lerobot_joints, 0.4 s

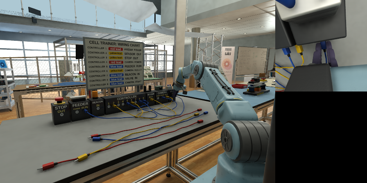R joints 39 57 11 44 -12 67 -56, 708 -395 61, 45 0 -89, 0 -100 0, 12. Torso joints 457. Base. Camera -112 507 293, 81 -56 -17, -57 -82 -1
{"j1.pos": 39.0, "j2.pos": 57.4, "j3.pos": 11.2, "j4.pos": 43.8, "j5.pos": -12.0, "j6.pos": 67.3, "j7.pos": -55.7, "grip.pos": 17, "t1.pos": 456.6, "forward.pos": 0.0, "left.pos": 0.0, "turn_left.pos": 0.0}

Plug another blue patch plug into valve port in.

{"j1.pos": 39.0, "j2.pos": 57.4, "j3.pos": 11.2, "j4.pos": 43.8, "j5.pos": -12.0, "j6.pos": 67.3, "j7.pos": -55.7, "grip.pos": 38, "t1.pos": 456.6, "forward.pos": 0.0, "left.pos": 0.0, "turn_left.pos": 0.0}
